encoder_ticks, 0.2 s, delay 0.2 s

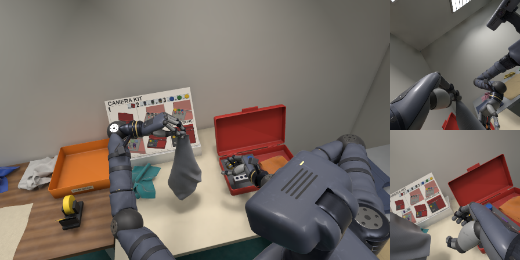R joints 87 48 -103 138 8 -80 168, 517 -83 201, 58 66 -47, 75 -66 0, 40, tips 15 20 124, 21 74 125, 4 75 125, -13 75 122, -28 76 110. L joints 76 20 -33 54 139 -95 -60, 556 72 407, -30 -77 -57, 21 53 -82, 0, tips 15 -59 119, 22 -45 124, 6 -52 127, -13 -47 122, -28 -49 109. Torso joints 648. Base. Camera -77 249 977, 72 -26 -64, -39 -92 -7
3034,2589,881,3613,2143,1135,3955,40,15,20,124,21,74,125,4,75,125,-13,75,122,-28,76,110,2917,2272,1675,2664,3627,967,1367,0,15,-59,119,22,-45,124,6,-52,127,-13,-47,122,-28,-49,109,648,0,0,2048

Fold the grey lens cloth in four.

3034,2589,881,3613,2143,1135,3955,40,15,20,124,21,74,125,4,74,125,-13,74,122,-28,77,110,2946,2242,1668,2595,3635,899,1351,0,19,-77,108,18,-30,115,5,-39,120,-13,-48,122,-28,-49,109,648,0,0,2048
